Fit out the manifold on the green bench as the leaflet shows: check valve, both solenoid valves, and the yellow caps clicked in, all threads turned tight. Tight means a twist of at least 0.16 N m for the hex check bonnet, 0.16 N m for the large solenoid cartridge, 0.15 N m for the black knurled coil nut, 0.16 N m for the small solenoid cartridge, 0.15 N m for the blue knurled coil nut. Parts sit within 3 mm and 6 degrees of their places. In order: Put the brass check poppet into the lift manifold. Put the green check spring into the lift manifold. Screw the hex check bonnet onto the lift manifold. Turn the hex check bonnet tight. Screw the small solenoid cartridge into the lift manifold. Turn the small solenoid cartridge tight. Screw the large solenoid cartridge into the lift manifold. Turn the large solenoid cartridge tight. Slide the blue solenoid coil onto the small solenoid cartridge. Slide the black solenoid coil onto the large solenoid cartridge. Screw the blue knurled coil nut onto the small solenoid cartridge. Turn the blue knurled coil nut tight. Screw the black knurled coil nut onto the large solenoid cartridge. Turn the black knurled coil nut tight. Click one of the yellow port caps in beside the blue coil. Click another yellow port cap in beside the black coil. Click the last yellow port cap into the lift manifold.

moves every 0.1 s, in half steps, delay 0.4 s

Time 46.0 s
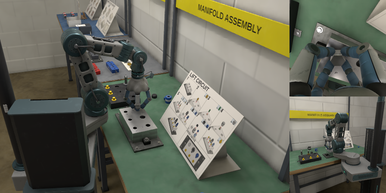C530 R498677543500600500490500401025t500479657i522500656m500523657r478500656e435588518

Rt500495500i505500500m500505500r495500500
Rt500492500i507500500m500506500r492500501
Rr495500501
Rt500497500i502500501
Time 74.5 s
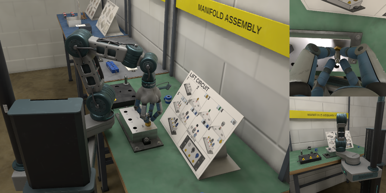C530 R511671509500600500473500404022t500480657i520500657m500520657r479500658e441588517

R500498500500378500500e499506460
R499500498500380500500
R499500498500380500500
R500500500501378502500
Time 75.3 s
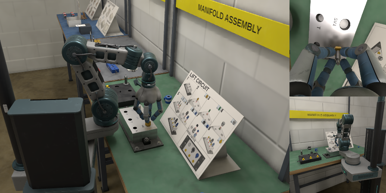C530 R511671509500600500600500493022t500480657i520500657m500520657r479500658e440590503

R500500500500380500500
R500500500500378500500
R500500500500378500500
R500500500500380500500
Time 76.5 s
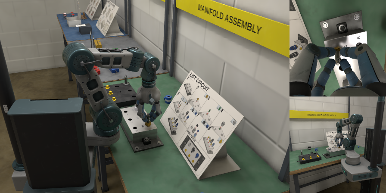C530 R511671509500600500415500553022t500480657i520500657m500520657r479500658e448589478

Rt500504500i495500500m500496500r505500500
R500500500500494500500t500504500i495500500m500496500r506500500
Rt500502499i496500498m500496498r505500497
Rt500511493i482500488m500482489r519500488
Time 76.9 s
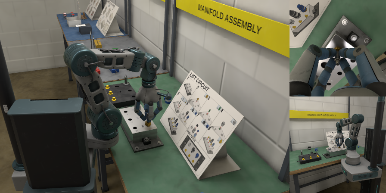C530 R511671509500600500404500471014t500483657i516500657m500517657r484500658e451588473

R500502500500518500500t500519487i469500478m500470479r531500477
R500500500500564500500t500516490i474500483m500475484r527500482
R500498500502604499500
R500498500500620500500t500517490i472500481m500473482r529500480
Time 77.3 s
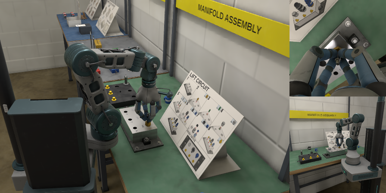C530 R511671509500600499407500464010t500486657i514500658m500515658r486500658e452588472

R500498500500622500500t500519488i468500477m500470478r532500476
R500498500500622500500t500521486i466500474m500467475r535500473
R500498500500622500500
R501498502500622500500
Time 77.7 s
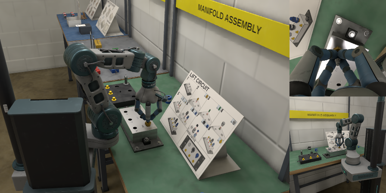C530 R511671509500600500401500515007t500487656i513500657m500513656r487500657e450588473

R501498502500620500500i466500474e489504526
R501498502500620500500
R501498502500622500500
R501498502498622501500
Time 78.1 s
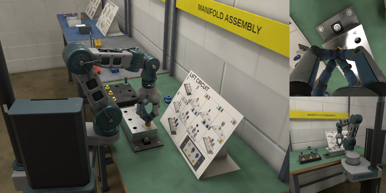C530 R511671509500600500449500586007t500487656i513500657m500513656r487500657e447589479

R500498500500622500500
R500498500500622500500
R500498500500620500500
R501498502500620500500
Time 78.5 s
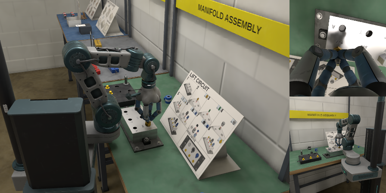C530 R511671509500600500534500594007t500487656i513500657m500513656r487500657e444590486

R500498500500622500500
R500498500500622500500e496498539
R500498500500622500500
R500498500500622500500
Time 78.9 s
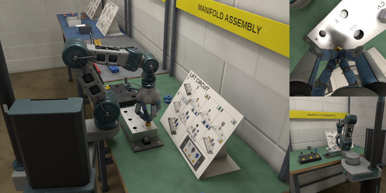C530 R511671509500600500594500534007t500487656i513500657m500513656r487500657e442590495

R500498500500622500500
R500498500500620500500
R500498500500620500500
R500498500500622500500e501496527
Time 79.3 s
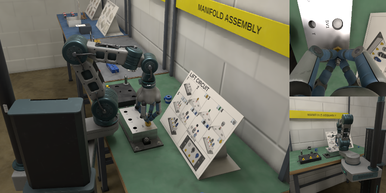C530 R511671509500600500586500448007t500487656i513500657m500513656r487500657e440590503

R500498500500622500500
R500498500500622500500
R500498500500622500500
R498498501500620500500
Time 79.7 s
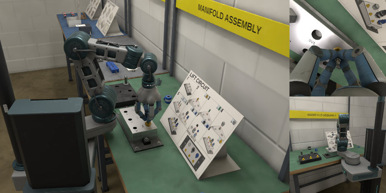C530 R511671509500600500515500401007t500487656i513500657m500513656r487500657e441589512

R498498501500620500500t500513493i478500486m500479487r523500486
R498498501500622500500t500502499i496500498m500496498r504500498
R498498501498604501500t500498500i502500500m500502500r498500500
R500498500498558501500t500496500i504500500m500504500r496500500
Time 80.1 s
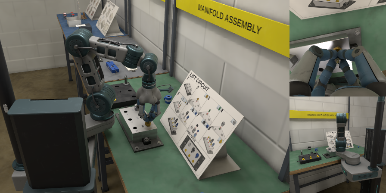C530 R511671509500600500433500426007t500487656i513500657m500513656r487500657e442588517

hold
hold
Rt500499500i503500500m500502500r497500500
R498500501500496500500t500498501m500502501r497500500
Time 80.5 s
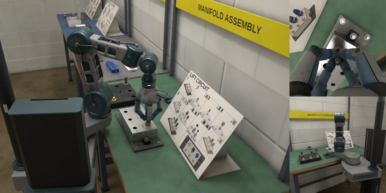C530 R511671509500600500400500495011t500485656i515500657m500515657r485500658e442587522

R500500500500460500500t500498501i503500500m500503501e494504489
R500500500500414500500t500498501
R500500500500386500500r499500500
R500500500500378500500t500499500
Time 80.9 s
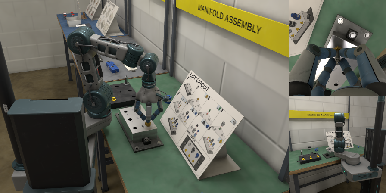C530 R511671509500600500400500497016t500483656i518500657m500518656r482500657e442587522

R500500500500378500500e496504475
R500500500500378500500t500499500
R500500500501378502500
R500500500501378502500
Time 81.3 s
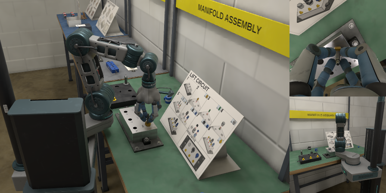C530 R511671509500600500420500440021t500481657i520500657m500520657r480500657e442588519

R500500500502378499500e498506467
R500500500502380499500
R500500500500380500500
R500500500500378500500
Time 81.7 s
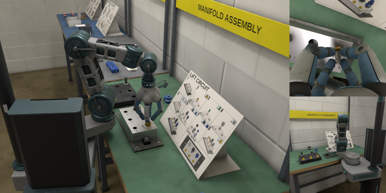C530 R511671509500600499497499400022t500480657i520500657m500520657r480500657e441589514

R500500500500378500500e504504457
R499500498500378500500
R500500500498380501500
R500500500498380501500
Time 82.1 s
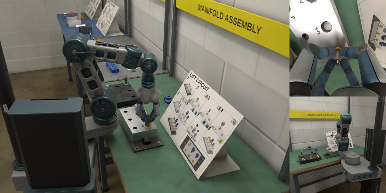C530 R511671509500600500575500434022t500479657i520500657m500520657r480500657e440590508

R500498500501378502500
R500498500501378502500
R500500500500378500500
R500500500500380500500
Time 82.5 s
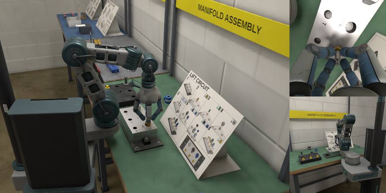C530 R511671509500600499599500516022t500479657i520500657m500520657r480500657e441590499

R500500500500380500500
R500500500500378500500e517498456
R500500500500378500500
R500500500500378500500
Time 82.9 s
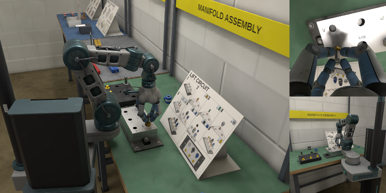C530 R511671509500600500550500587022t500479657i520500657m500520657r480500657e443590490

R500500500500378500500
R500500500500380500500
R500500500500380500500
R500500500500378500500t500503500i498500500m500497500r503500500
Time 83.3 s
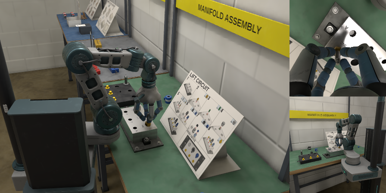C530 R511671509500600500465500594022t500479657i520500657m500520657r480500657e446590481

R500500500500378500500t500504500i496500500m500495500r505500500
R500500500500382500500t500504500
R500498500500418500500t500504500i496500500m500495500r505500500
R500500500501464502500t500504500i496500500m500495500r505500500
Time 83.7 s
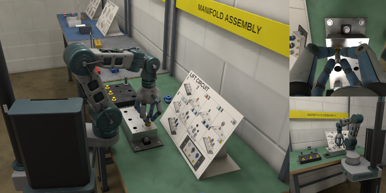C530 R511671509500600500405500532022t500480657i520500657m500520657r480500657e449589476

R500500500t500504500i496500500m500497500r505500500
Rt500501500i501500500m500498499r501500499
Rt500508496i489500494m500486493r513500493
R500502500500520500500t500517489i475500484m500473482r526500482
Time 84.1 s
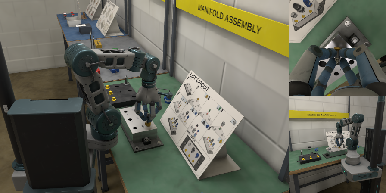C530 R511671509500600499407500464012t500484657i516500657m500516658r485500658e452588472

R500500500499564498500t500524484i465500474m500463472r536500473
R500500500499604498500
R500498500500620500500t500522485i467500476
R500498500500622500500
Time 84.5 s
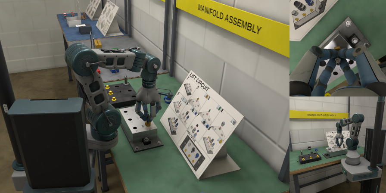C530 R511671509499600500407499464009t500486657i514500657m500514658r486500657e452588472

R500498500500622500500
R500498500500622500500
R500498500500622500500e487504523
R498498501498622501500
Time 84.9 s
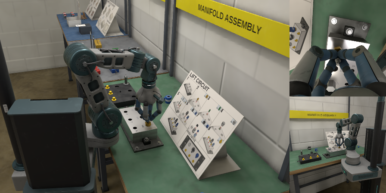C530 R511671509500600500406500535007t500487656i513500656m500513657r487500657e450588475

R500498500498622501500
R498498501500622500500
R498498501499620498500
R498498501498620501500
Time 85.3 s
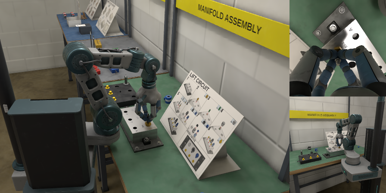C530 R511671509500600501468499595007t500487656i513500656m500513657r487500657e447589480

R500498500498622501500
R500498500500622500500
R500498500500622500500
R501498502500622500500
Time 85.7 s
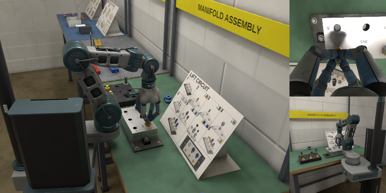C530 R511671509501600500553500585007t500487656i513500656m500513657r487500657e443590488

R501498502500622500500e495498537
R501498502500622500500
R501498502500620500500
R501498502500620500500
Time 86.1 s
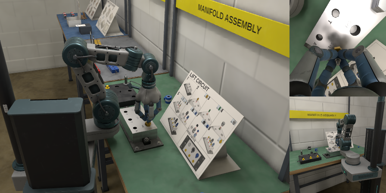C530 R511672509500600500599500512007t500487656i513500656m500513657r487500657e441590497

R500498500500622500500
R500498500500622500500
R501498502500622500500
R501498502499622498500e500496525
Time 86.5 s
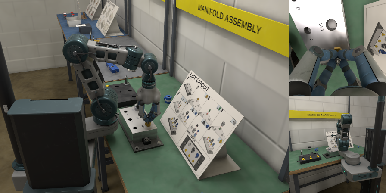C530 R511672509500600500573500431007t500487656i513500656m500513657r487500657e441590506

R500498500499622498500
R500498500500620500500
R500498500500622500500
R500498500500622500500t500513492i479500487m500477485r522500486
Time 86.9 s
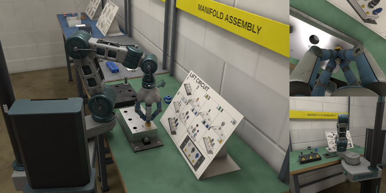C530 R511672509499600500492500400007t500487656i513500656m500513657r487500657e441589514

R500498500499622498500t500502499i496500498m500496498r504500498
R500498500499604498500t500498500i502500500m500502500r498500500
R500498500500558500500t500497500i504500500m500504500r496500500
R500500500500518500500t500496500i504500500m500504500r496500500
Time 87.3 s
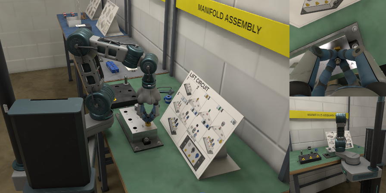C530 R511672509500600500418500443007t500487656i513500656m500513657r487500657e442588519

R500500500
Ri501500500m500503500r497500500
R498500501500496500500t500498501i501500501
R500500500500460500500i502500501m500502500r498500500e498502488
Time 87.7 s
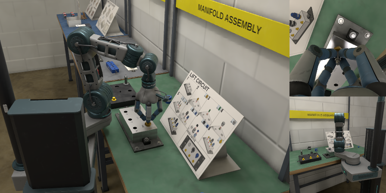C530 R511671509500600500400500498013t500484656i517500656m500516657r484500657e442587522

R500500500500412500500
R500500500500384500500t500499500
R500500500500378500500
R500500500500378500500
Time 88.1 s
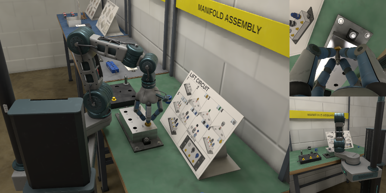C530 R511671509500600500400500494019t500481657i519500657m500519657r481500657e442587522

R500500500500378500500e496506472
R500500500500378500500
R499500498500378500500
R500500500501378502500
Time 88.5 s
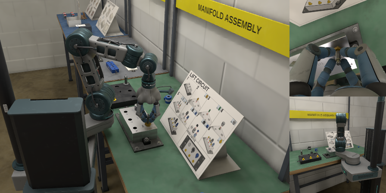C530 R511672509500600500436500423022t500480657i520500657m500520658r480500657e441588518

R500500500501378502500
R500500500500378500500e499506460
R500500500500378500500
R500498500500378500500
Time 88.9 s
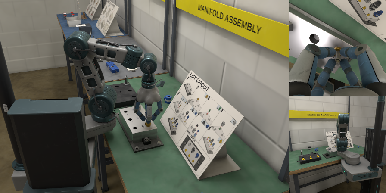C530 R511672509500600500519500402022t500480657i520500657m500520658r480500657e440589513

R500500500500378500500
R500500500500378500500
R500500500500378500500
R500500500501378502500e511500453
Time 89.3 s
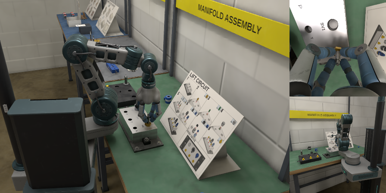C530 R511672509500600500588500453022t500480657i520500657m500520658r480500657e440590505

R500500500500378500500
R499500498500378500500
R500500500500378500500
R500500500500380500500
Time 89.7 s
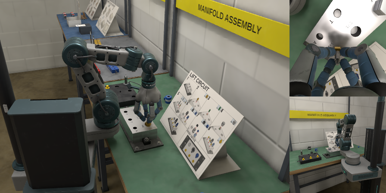C530 R511672509500600500592500539022t500480657i520500657m500520658r480500657e441590497

R500500500500380500500
R500500500500378500500
R500500500500378500500
R500498500500378500500
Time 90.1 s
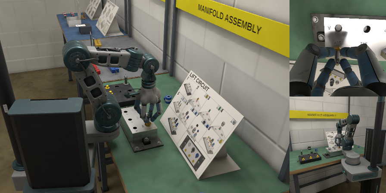C530 R511672509500600500528500596022t500480657i520500657m500520658r480500657e444590487

R500498500500378500500t500503500i497500500m500496500r503500500
R500500500500378500500t500505500i495500500m500495500r505500500
R500500500500382500500m500495500
R500500500500418500500t500505500i495500500m500495500r505500500
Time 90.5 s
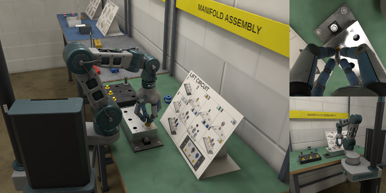C530 R511672509500600500443500582022t500480657i520500657m500520658r480500657e447589480

R500500500502464499500t500505500i495500500m500495500r505500500
Rt500499500i497500500m500497500r501500500
R500500500500500500500t500507496i488500493m500487493r511500494
Rt500517490i475500483m500474483r525500484
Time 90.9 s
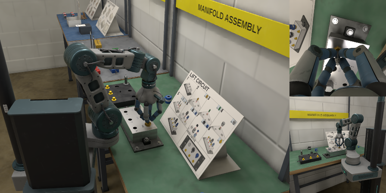C530 R511671509500600500401500512013t500484657i516500658m500516658r484500657e450588475

Rt500525484i464500473m500464472r536500473
R501500502500518500500
R501498502500564500500t500523485i466500474r534500474
R500498500500604500500t500522485
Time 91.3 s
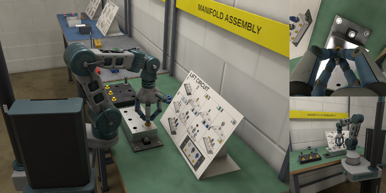C530 R511671509500600500400500504009t500486657i514500658m500514658r486500657e450588474

R500498500499620498500
R500498500500622500500e486504521
R500498500500622500500
R500498500500622500500
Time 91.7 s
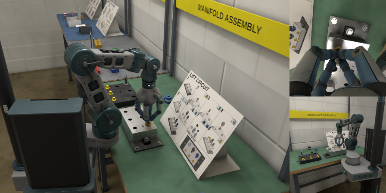C530 R511672509500600500406500533007t500487656i513500657m500513657r487500657e450588475

R500498500500624500500
R500498500500622500500
R500498500498622501500
R500498500498622501500
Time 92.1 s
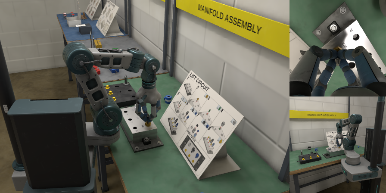C530 R511672509500600500466500594007t500487656i513500657m500513657r487500657e447589480

R498498501500622500500
R498498501500622500500
R498498501500622500500
R498498501500622500500e495498537
